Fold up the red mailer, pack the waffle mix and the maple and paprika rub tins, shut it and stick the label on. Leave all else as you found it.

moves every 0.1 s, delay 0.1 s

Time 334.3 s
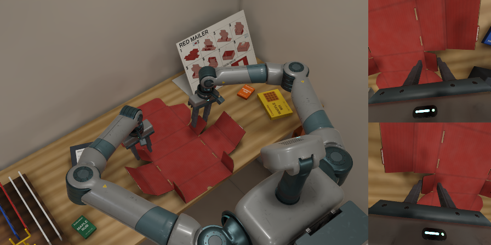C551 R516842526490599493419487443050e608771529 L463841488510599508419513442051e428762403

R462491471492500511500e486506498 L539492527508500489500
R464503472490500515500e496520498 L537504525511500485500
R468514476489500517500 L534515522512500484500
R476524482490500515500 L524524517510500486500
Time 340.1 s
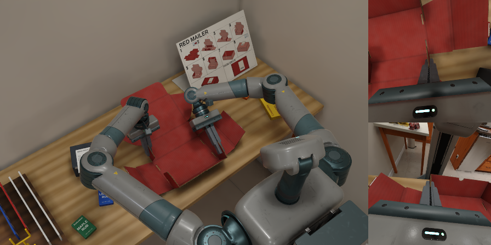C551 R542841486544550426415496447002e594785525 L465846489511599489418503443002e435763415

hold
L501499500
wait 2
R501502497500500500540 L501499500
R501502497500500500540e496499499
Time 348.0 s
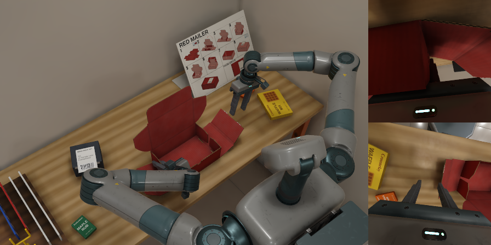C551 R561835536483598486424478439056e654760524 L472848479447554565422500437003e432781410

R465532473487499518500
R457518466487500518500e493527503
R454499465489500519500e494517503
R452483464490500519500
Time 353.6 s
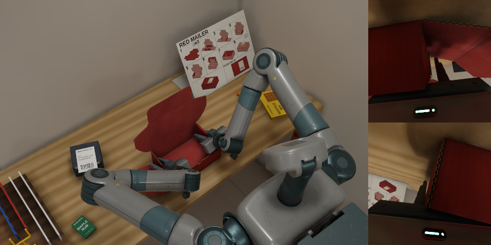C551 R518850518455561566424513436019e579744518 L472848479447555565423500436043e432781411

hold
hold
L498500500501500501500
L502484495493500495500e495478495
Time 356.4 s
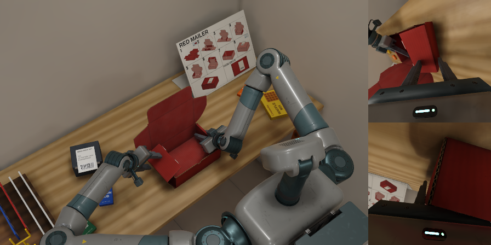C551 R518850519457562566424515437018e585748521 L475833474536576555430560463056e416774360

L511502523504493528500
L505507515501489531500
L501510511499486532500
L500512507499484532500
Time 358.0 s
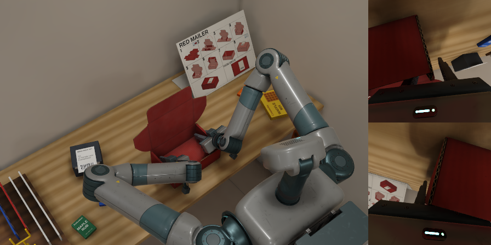C551 R518850518457562566424515437018e584748520 L471848479444561555423485438057e434780414

L498500499
hold
hold
L498500499500500501461
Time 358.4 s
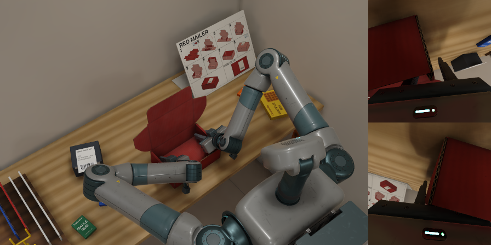C551 R518850518457562566424515437018e584748520 L471848479443561555423485437057e434780414

hold
L497500499499499501500
L498499499
hold
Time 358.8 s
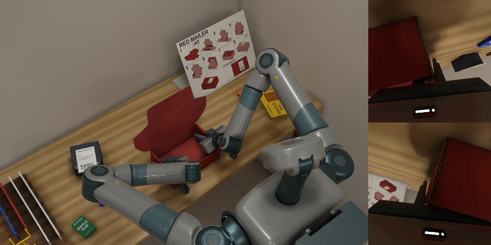C551 R518850518457562566424515436018e584748520 L471848479444562555423486438020e434780413

L498502500500499502500
L497506500501500502497
L497509500502501503500
L496511501502501504500
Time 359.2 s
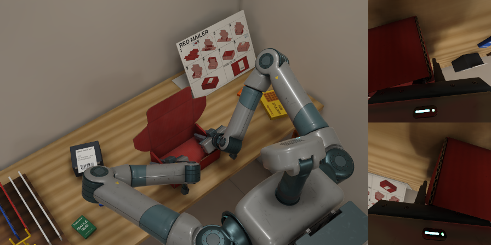C551 R518850518457562566424515437018e584748520 L471849479445561557422486439019e433781412

L496513502503501505500e503510503
L495515502504501506500e505514504
L495518504506501507500e506516506
L494519505508502508500
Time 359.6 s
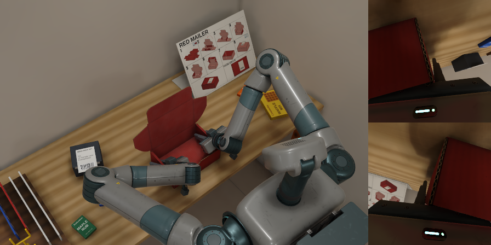C551 R518850518457562566424515437018e583748520 L470849479443560557423485438020e434781413

L494519505508502508507
hold
hold
hold
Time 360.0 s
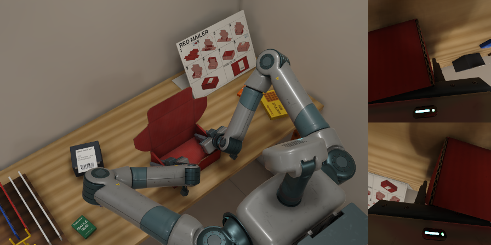C551 R518850518457561566424515437018e583748520 L471850480445559558422487439019e433782412

hold
hold
R500500501502500501540e501507502 L494512501504500507540
R501497499501501500540e504508503 L495506499501500505540
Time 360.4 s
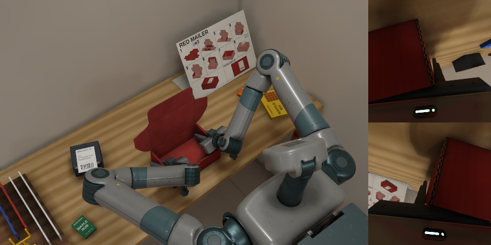C551 R518850518458561567424515437036e584748520 L471850480445560558422487439034e433781412

R502494498500501500540e508506504 L496498497499499503540
R504489495498502499540e514502506 L498486496499499500527
R509477491490502496540e536493510 L503472489495498492500
R516464487482502493530e557484512 L509458481490498484500
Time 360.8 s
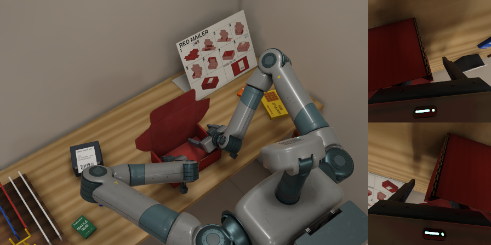C551 R519847517461565565423514438116e589749523 L470847478447567552422487439086e432777411

R521454484475502491500e567466508 L513449475486498478500
R525452483472502491500 L512449471484498475500
R532459493473504492500 L496461464485497476500
R541472506477505493500 L477477457487495480500
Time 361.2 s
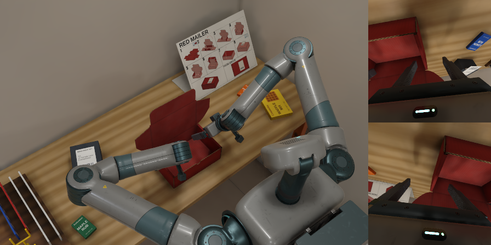C551 R528831513471586542422504438128e613736524 L472831468467587537422497438086e425761397

R551488523482507494500 L458493450489494485500
R560499535487508495500e573505497 L447503447491494489500e479504415
R565506543489508495500e571512495 L441508446492494490500e486507413
R567507545490508495500e569523494 L439510445492493491500e493508416
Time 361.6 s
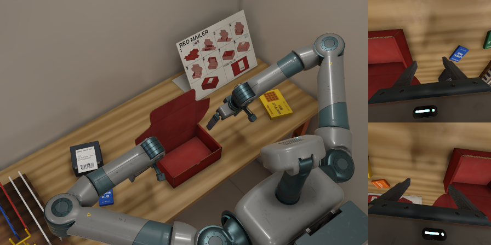C551 R548829524480594527416498445128e639735522 L455830450480595524426501433086e417761367

R567508545491509494500e565531493 L439510444491493492500e497509424
R567509544491509494500e558529490 L439511444491493492500e501509432
R567509544491509494500e549523488 L439511445491493492500e505509439
R566508544491509495500 L439510445491493492500e507507447
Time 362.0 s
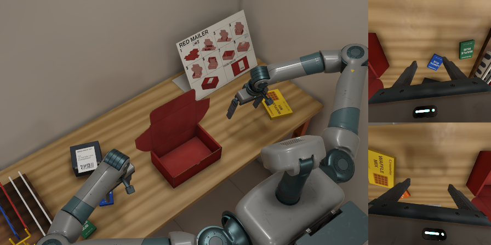C551 R572832539488598517411497454128e662745519 L433834431489599513432502427086e417764341

R566507545491509495500e536525489 L439510444491493492500
R566508545491508494500 L442512447492494493500
R567508545491508494500 L453522457494495494500
R564510543492508494500 L467531469495497496500
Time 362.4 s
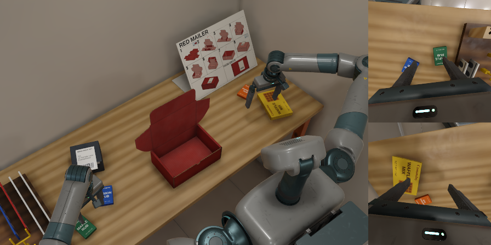C551 R595835555495600506407498464128e674753515 L413839413498600503438501422086e419767326

R552520534494507496500 L482527483497498498500
R536530524496505497500
R520526512
R508514505
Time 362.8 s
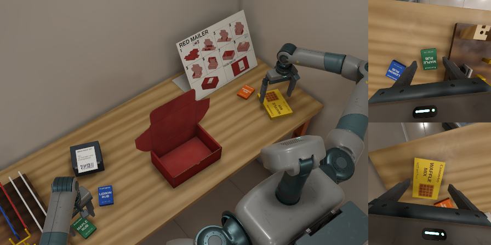C551 R610843565499600499405499470128e676758514 L408846409501600500439501421086e420769324

R502503501501500499500e496497502
hold
hold
hold
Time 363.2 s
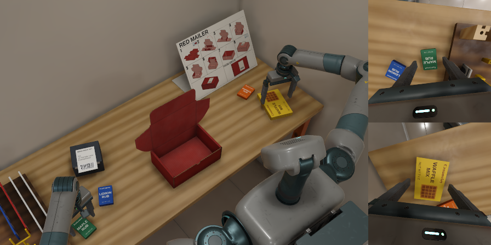C551 R610844566500600500405500470128e675757514 L408846409500600500439500420086e420769324

hold
hold
R500508499500500500491 L501507499500501500479
R500517499 L501516500500503500500
R500524499 L501522500500504500500
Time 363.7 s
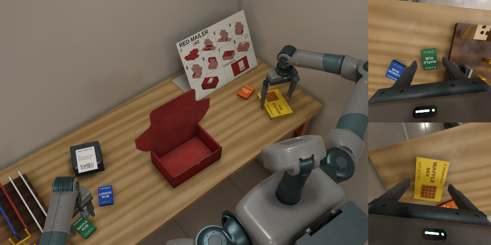C551 R610846566500600500405500470119e675758515 L408847409500600500439500421065e420770325

R500523499 L501521501500504500500
R500516499 L501514500
L500506499
hold
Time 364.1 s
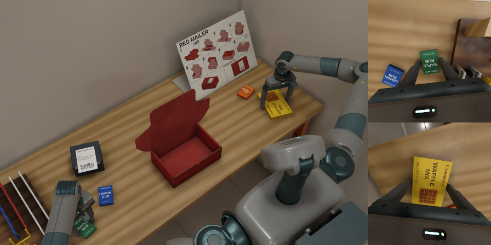C551 R610853566500600500405500470119e674760515 L408854409500600500436500424065e419771326

hold
hold
R500499499500500500497 L501500500500500500497
hold
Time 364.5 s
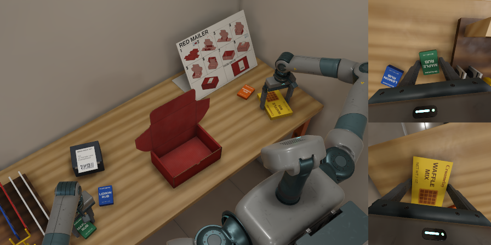C551 R610853566500600500405500470119e674760515 L408854409500600500436500424064e419771326

R501499499500500500497 L501500500500500500497
L500499499
R501499499500500500497 L500499499500500500497
hold
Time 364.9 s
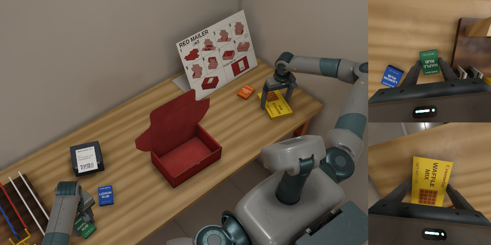C551 R610853566500600500405500470110e674760515 L408854409500600500436500424056e419771326

R500499500500500500497 L500499499500500501497
hold
R500497499 L501497499
R499484498 L501484499
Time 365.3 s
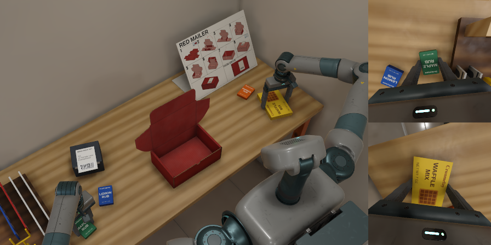C551 R610853566500600500405500470109e674760516 L408854409500600500436500424056e419771326

R496470495501501500500 L504470501
R484463486501506501500e498484499 L517464509501502500500
R470467474500511501500 L532466518501504500500
R455474464500515501500e490488504 L547473528500506499500e493489528
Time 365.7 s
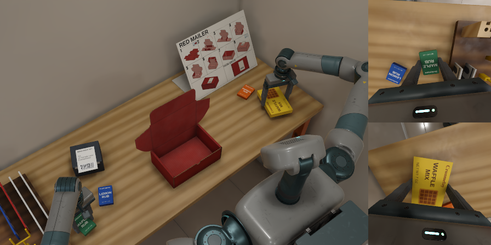C551 R606844563499600501403500474109e674756515 L411845411499600500435500424056e419769326

R447479458500518500500e474484511 L556476534500506499500e492487538
R442482454500519500500e467482513 L561479536499507500500
R441482453500520501500e461480514 L563479536500507500500
R441482451499520502500e459480513 L563479536500507500500
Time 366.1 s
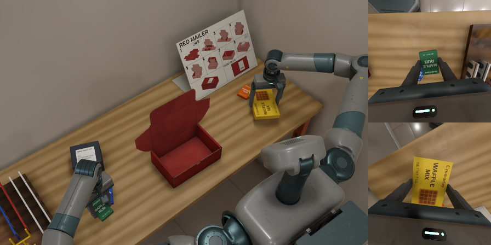C551 R588837549500600501400500496109e664750519 L431837423499600500429499430056e416765341

R441482451499520502500e455478512 L563478536500507499500
R441484451500520502500 L563478537500507499500
R441485451500520501500 L559480534500506499500
R441486451500520501500e441480508 L542486523
